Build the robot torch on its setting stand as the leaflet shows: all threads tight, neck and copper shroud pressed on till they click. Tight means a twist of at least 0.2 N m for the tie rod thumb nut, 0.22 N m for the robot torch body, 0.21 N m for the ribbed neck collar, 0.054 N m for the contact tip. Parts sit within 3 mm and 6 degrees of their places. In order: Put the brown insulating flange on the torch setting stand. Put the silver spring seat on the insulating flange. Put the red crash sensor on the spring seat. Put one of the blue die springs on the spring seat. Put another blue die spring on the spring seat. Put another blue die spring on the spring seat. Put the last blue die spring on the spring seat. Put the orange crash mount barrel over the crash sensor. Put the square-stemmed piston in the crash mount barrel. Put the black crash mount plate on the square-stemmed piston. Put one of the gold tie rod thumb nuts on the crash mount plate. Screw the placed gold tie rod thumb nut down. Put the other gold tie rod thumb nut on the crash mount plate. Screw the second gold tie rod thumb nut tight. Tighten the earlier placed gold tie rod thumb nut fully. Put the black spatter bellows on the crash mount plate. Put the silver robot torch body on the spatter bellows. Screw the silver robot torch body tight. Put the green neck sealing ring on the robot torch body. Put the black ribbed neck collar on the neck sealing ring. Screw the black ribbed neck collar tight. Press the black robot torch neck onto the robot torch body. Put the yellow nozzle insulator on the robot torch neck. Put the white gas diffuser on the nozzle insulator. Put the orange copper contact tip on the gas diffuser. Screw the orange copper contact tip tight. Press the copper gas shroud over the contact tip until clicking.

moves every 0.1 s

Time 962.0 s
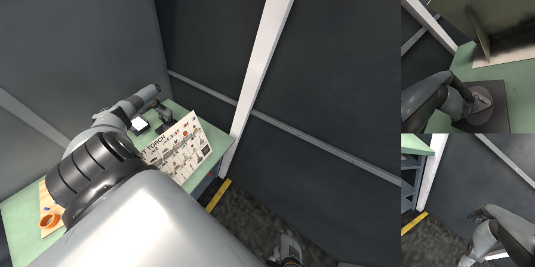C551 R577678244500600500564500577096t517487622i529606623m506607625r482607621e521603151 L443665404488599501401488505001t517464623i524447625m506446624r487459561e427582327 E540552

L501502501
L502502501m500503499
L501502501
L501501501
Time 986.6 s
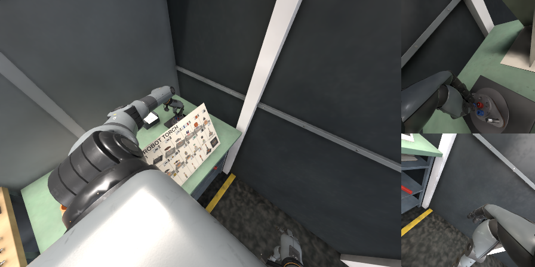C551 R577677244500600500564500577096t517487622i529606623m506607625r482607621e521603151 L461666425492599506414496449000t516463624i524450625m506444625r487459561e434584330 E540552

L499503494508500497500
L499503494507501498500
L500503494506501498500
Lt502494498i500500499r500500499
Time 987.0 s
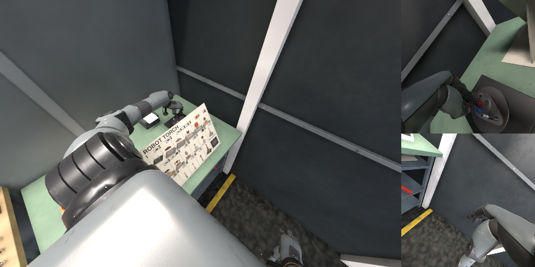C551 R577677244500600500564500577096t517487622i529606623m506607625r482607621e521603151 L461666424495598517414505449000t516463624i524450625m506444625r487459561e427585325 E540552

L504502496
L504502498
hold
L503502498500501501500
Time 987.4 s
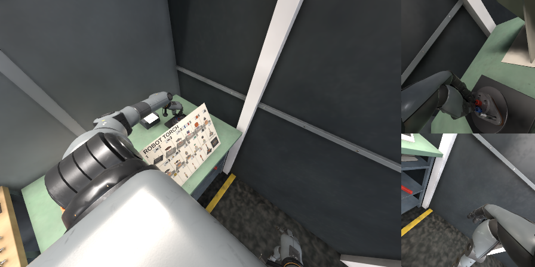C551 R577677244500600500564500577096t517487622i529606623m506607625r482607621e521603151 L461666423496598518414506449000t518463624i524449624m506446625r487459560e427585324 E540552

L503501499500497502500
L502501500499493502500
L502501500500491503500t499493498i500501500
L503501500500491503500e494494500
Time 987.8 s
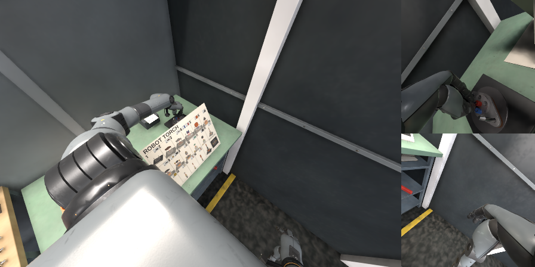C551 R577677244500600500564500577096t517487622i529606623m506607625r482607621e521603151 L461666423492598517419503441000t518463624i524449624m506446625r487459560e425585324 E540552

L503501500500491503500
L503501500500490503500
L503500500500490503500
L502500500501491503500
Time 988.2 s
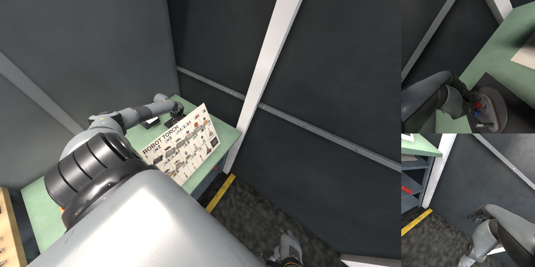C551 R577677244500600500564500577096t517487622i529606623m506607625r482607621e521603151 L461666423485598514429499430000t517463624i524449624m506445625r487459560e423584323 E540552

L501500500501494502500t499495499
L500500499501497502500
L500501499502499502500
L500501499502500502500
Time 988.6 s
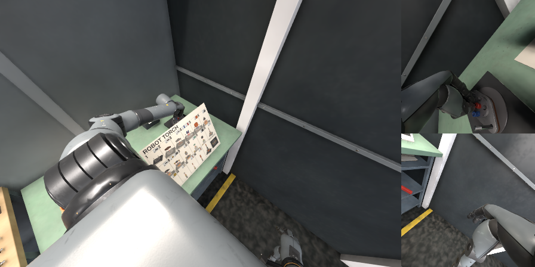C551 R577677244500600500564500577096t517487622i529606623m506607625r482607621e521603151 L462667423481597515433499425000t517463624i524449624m506445625r487459560e423585322 E540552

L501500500
hold
hold
L501500500
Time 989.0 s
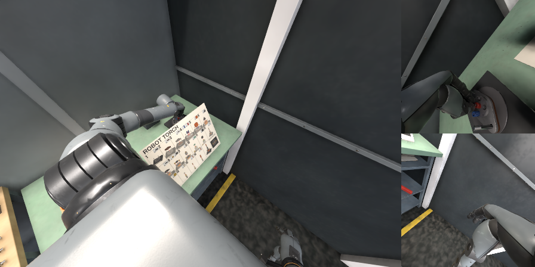C551 R577677244500600500564500577096t517487622i529606623m506607625r482607621e521603151 L462667423480597516433499425000t517463624i524449624m506445625r487459560e423586322 E540552

hold
hold
Lt499501500i500499500m500499500r500500501
Li500499500
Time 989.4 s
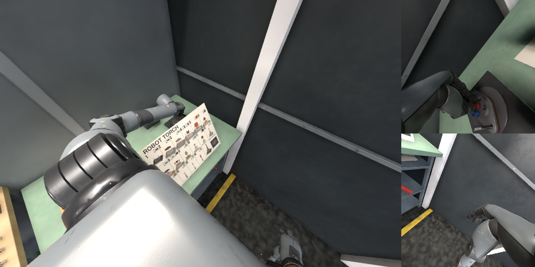C551 R577677244500600500564500577096t517487622i529606623m506607625r482607621e521603151 L462667423480597516433499425001t516463624i524449624m506444625r487459560e423586322 E540552

Li500501500m500499500
Lt500501500m500499500
Lm500499500
Lm500499500
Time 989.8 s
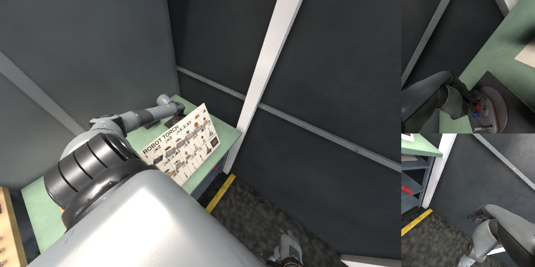C551 R577677244500600500564500577096t517487622i529606623m506607625r482607621e521603151 L462667423480597516433499425003t516465624i524449624m506442626r487459561e423586322 E540552

Lt500501500i500499500m500499500
hold
hold
Lt500499500
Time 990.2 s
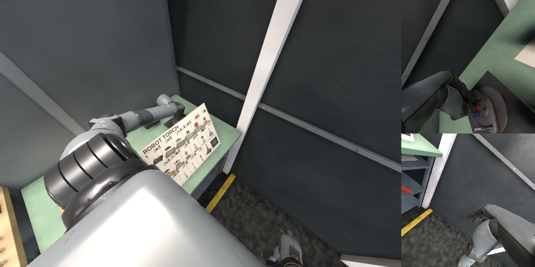C551 R577677244500600500564500577096t517487622i529606623m506607625r482607621e521603151 L462667423480597516433499425005t516466624i524449624m506441626r487459561e423586322 E540552

Lt500499500m500501500
Lm500501499
hold
hold
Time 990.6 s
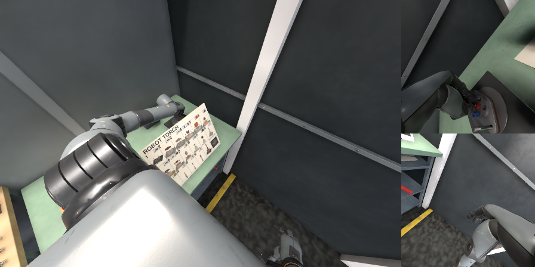C551 R577677244500600500564500577096t517487622i529606623m506607625r482607621e521603151 L462667423480597516433499425003t516465624i524448624m506442625r487459561e423586322 E540552

L500498500m500501500
L500496500
L500493500
L500491500m500499501
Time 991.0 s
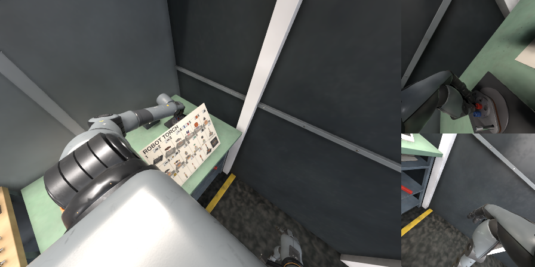C551 R577677244500600500564500577096t517487622i529606623m506607625r482607621e521603151 L462665423480597516433499425003t516465624i524448624m506443625r487459561e422585322 E540552

L500489499i500499500m500499500
L500488499t500499499m500499500
L500492500i500499500m500499500
Li500499500
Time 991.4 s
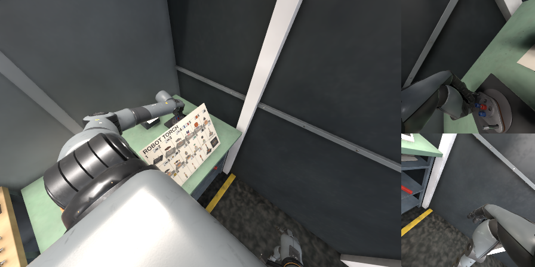C551 R577677244500600500564500577096t517487622i529606623m506607625r482607621e521603151 L462661423480597516433499425003t516464624i524448624m506442625r487459561e420583322 E540552

Li500499500m500499500
Li500499500
Li500499500
Li500498500
Lt501502500i501494500m500499499r500501505
Lt501508500i501489500m500494499
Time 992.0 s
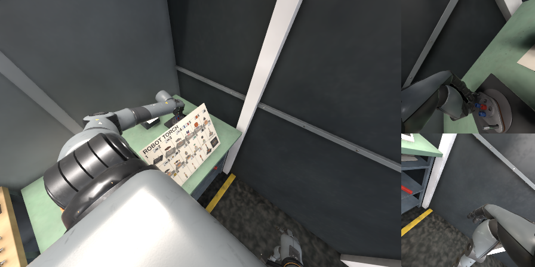C551 R577677244500600500564500577096t517487622i529606623m506607625r482607621e521603151 L462661423480597516433499425005t516465623i524444624m506441625r487459562e420583322 E540552

Lr500501505
Lm500495500r500500502
hold
Li500499500
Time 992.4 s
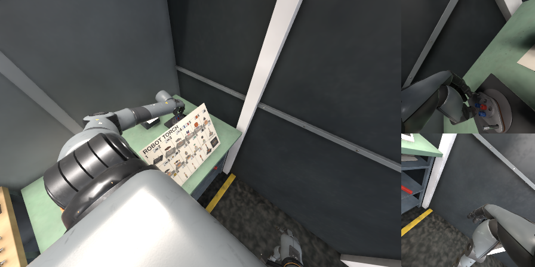C551 R577677244500600500564500577096t517487622i529606623m506607625r482607621e521603151 L462661423480597516433499425021t517472623i525435624m506434624r487460567e420583322 E540552

L500498500
L500489500
L500480500
L500479500
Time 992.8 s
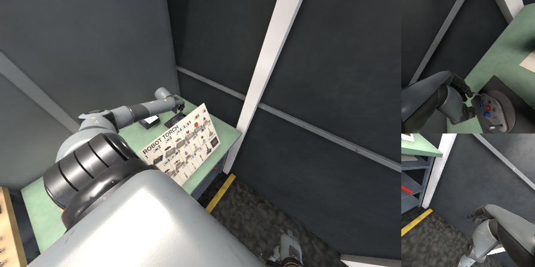C551 R577677244500600500564500577096t517487622i529606623m506607625r482607621e521603151 L462655423480597516433499426021t517472623i525435624m506434624r487460567e419580322 E540552

L500483500
L500490500
hold
hold
hold
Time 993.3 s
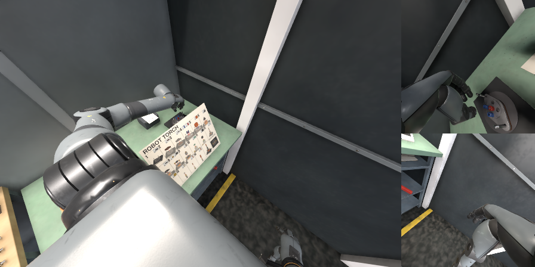C551 R577677244500600500564500577096t517487622i529606623m506607625r482607621e521603151 L462652423480597516433499425021t517472623i525435624m506434624r487460567e417578322 E540552

hold
B495500500
B487500500
B478500500
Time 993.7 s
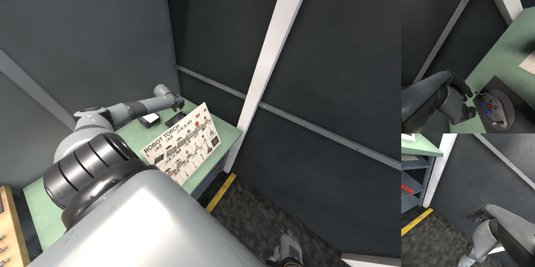C551 R576678243500600500564500577096t517487622i529606623m506607625r482607621e521603151 L462652423480597516433498425021t517472623i525435624m506434624r487460567e417578321 E540552

L498498497500500500500 B470500501
B461500501
B454500501
B447500500
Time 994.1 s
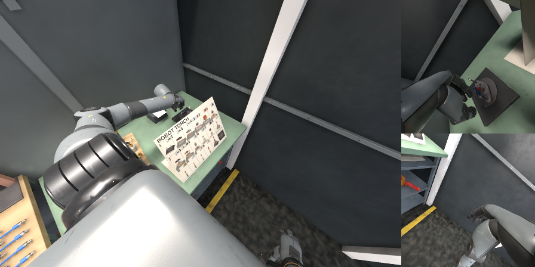C551 R577677244500600500564500577096t517487622i529606623m506607625r482607621e523603153 L462652423480597516433498426021t517472623i525435624m506434624r487460567e419578324 E540552

B442500500
B438500500
B434500501
B431500501
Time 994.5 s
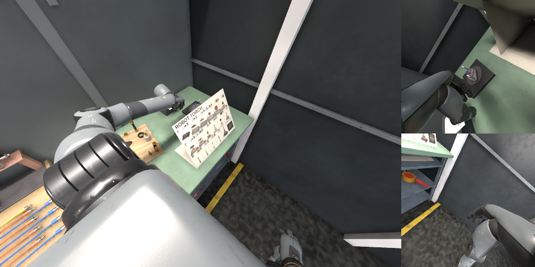C551 R577677244500600500564500577096t517487622i529606623m506607625r482607621e523603154 L462652423480597516433498426021t517472623i525435624m506434624r487460567e419578324 E540552

B431500501
B432500501
B433500501
B436500500
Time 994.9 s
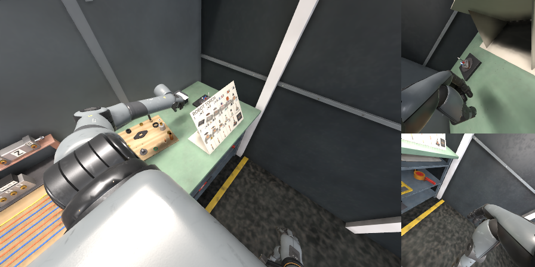C551 R577677244500600500564500577096t517487622i529606623m506607625r482607621e524603154 L462652423480597516433498426021t517472623i525435624m506434624r487460567e420578325 E540552

B439500500
B445500500
B451500501
B458500500
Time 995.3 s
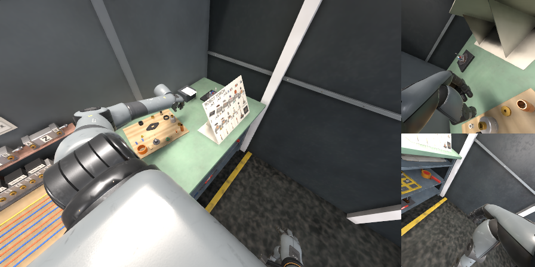C551 R577677244500600501564499577096t517487622i529606623m506607625r482607621e523603153 L462651423480597516433498426021t517472623i525435624m506434624r487460567e419578324 E540552

B466500500
B474500500
B482500500
B491500500
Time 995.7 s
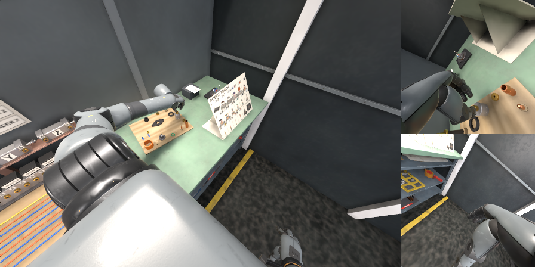C551 R577677244500600500564499577096t517487622i529606623m506607625r482607621e522603152 L462652423480597516433498426021t517472623i525435624m506434624r487460567e418578323 E540552

hold
hold
hold
hold
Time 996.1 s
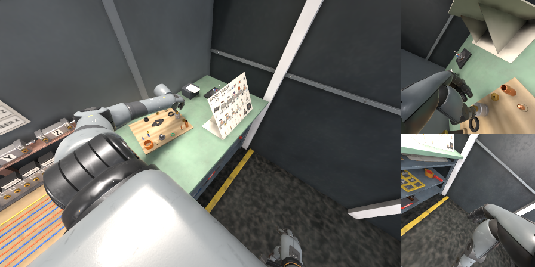C551 R577677244500600500564500577096t517487622i529606623m506607625r482607621e521603150 L462652423480597516433498426021t517472623i525435624m506434624r487460567e417578321 E540552

hold
hold
hold
hold
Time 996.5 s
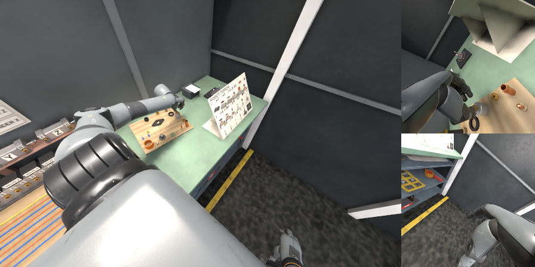C551 R577677244500600500564500577096t517487622i529606623m506607625r482607621e521603151 L462652423480597516433498426021t517472623i525435624m506434624r487460567e417578322 E540552

L495501496500494500500
L487502491500488499500
L481504486501482498500
L477505483501477498500
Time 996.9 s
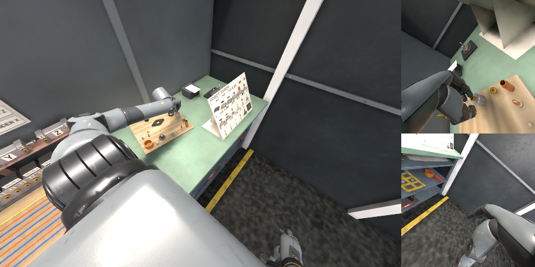C551 R577677244500600500564500577096t517487622i529606623m506607625r482607621e521603151 L456653419479597512451500413021t517472623i525435624m506434624r487460567e414580318 E540552

L473506480501473499500
L469507478502470499500
L467508476503467499500
L465508475503465499500
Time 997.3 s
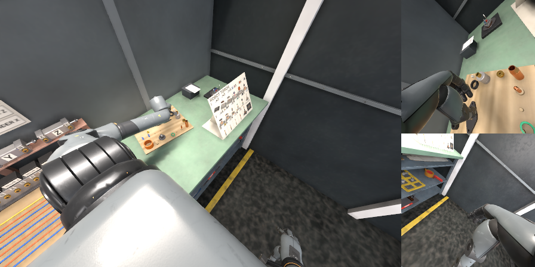C551 R577677244500600500564500577096t517487622i529606623m506607625r482607621e521603151 L442656409477597504495503400021t517472623i525435624m506434624r487460567e409587306 E540552

L464508474503465499500
L464510474502465500500
L465510474502465500500
L465510475503466500500e504513487
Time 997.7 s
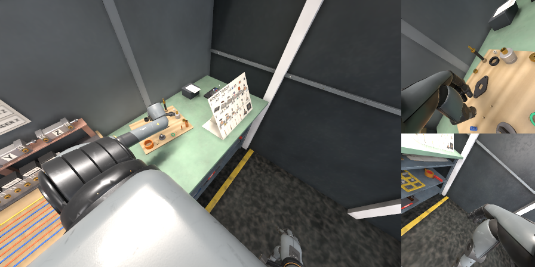C551 R577677244500600500564500577096t517487622i529606623m506607625r482607621e521603151 L426660397479598497547507412021t517472623i525435624m506434624r487460567e409595297 E540552

L466511476502467501500e505511491
L470511478502470502500
L478510483501477501500
L485510488500485501500
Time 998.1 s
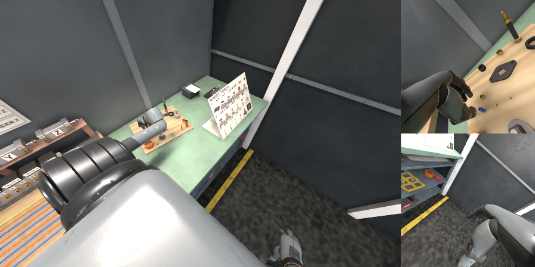C551 R577677244500600500564500577096t517487622i529606623m506607625r482607621e521603151 L414664389481598492577510437021t517472623i525435624m506434624r487460567e412600293 E540552

L493506494500492501500
L498502498
L500500500
hold
hold
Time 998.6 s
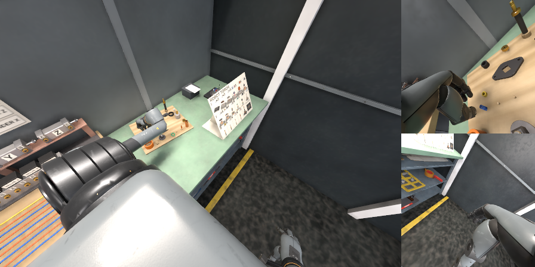C551 R577677244500600500564500577096t517487622i529606623m506607625r482607621e521603151 L413665388480598491580510441021t517472623i525435624m506434624r487460567e413601293 E540552

L501509500
L501519500
L502521500
L502517500
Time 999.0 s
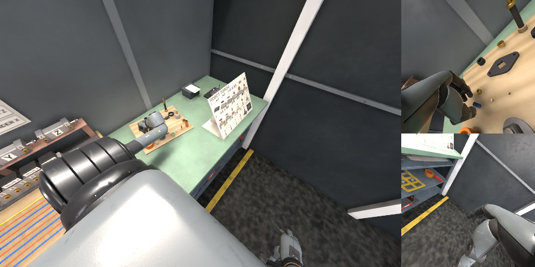C551 R577677244500600500564500577096t517487622i529606623m506607625r482607621e521603151 L414672388480598490580510441021t517472623i525435624m506434624r487460567e415602294 E540552

L500513500
L500509500
L500504499
hold
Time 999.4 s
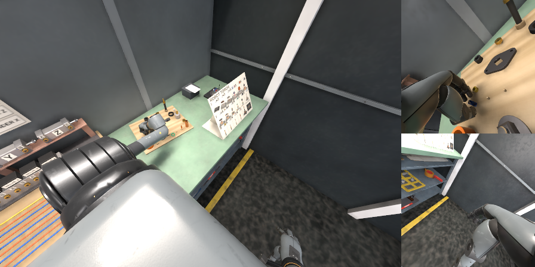C551 R577677244500600500564500577096t517487622i529606623m506607625r482607621e521603151 L414675388480598491580510440021t517472623i525435624m506434624r487460567e417604294 E540552

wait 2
Lt500496500i500503500m500504500
hold
Lt500496500i500503500m500504500
Lt500496500i500504500m500505500
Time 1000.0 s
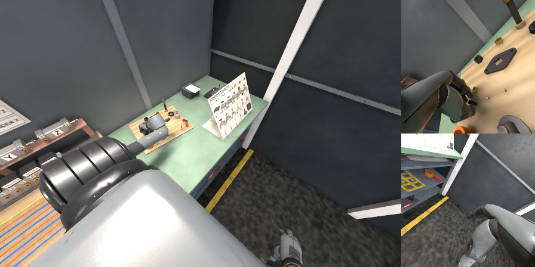C551 R577677244500600500564500577096t517487622i529606623m506607625r482607621e521603151 L414675388480598491580510440014t517468623i525437624m506438624r487460567e416604294 E540552

hold
Lt500496500i500504500m500505500
Lt500496500i500504500m500505500
Lt500496500i500504500m500505500
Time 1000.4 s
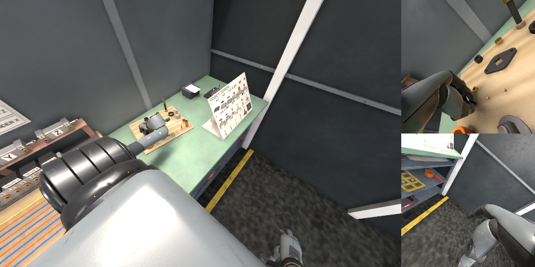C551 R577677244500600500564500577096t517487622i529606623m506607625r482607621e521603151 L414675388480598491580510440004t517464623i524442624m506444625r487460567e416604294 E540552

Lt500496500i500504500m500505500
Lt500499500i500500499m500501500
Lt500496498i500501499m500501498r500500498
L500501500r500500497
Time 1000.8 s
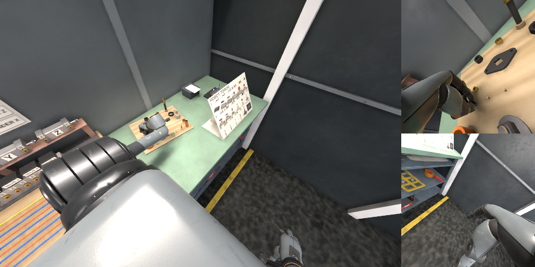C551 R577677244500600500564500577096t517487622i529606623m506607625r482607621e521603151 L414675388480598491580510440002t517463624i524443624m506446625r487460566e416604294 E540552

Lt500494499i500503500m500503499r500500497
Lt501495499r500500497
Lr500500497
Lr500499498
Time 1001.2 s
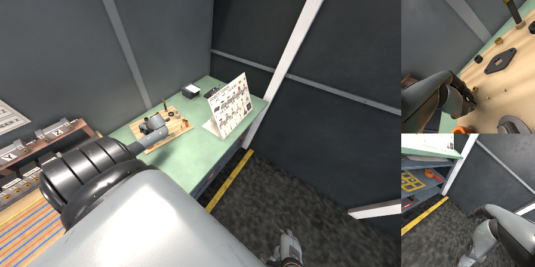C551 R577677244500600500564500577096t517487622i529606623m506607625r482607621e521603151 L414675388480598491580510440000t517462623i524443625m506447625r487460562e417604294 E540552

hold
L500499500
L500496500
L500492500
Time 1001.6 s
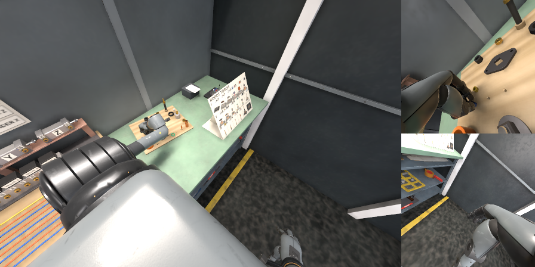C551 R577677244500600500564500577096t517487622i529606623m506607625r482607621e521603151 L414675388480598491580510440000t517462623i524443625m506447625r487459561e416603294 E540552

L500488500
L500486500
L500486500e494494500
L504483503500505500500e491491500
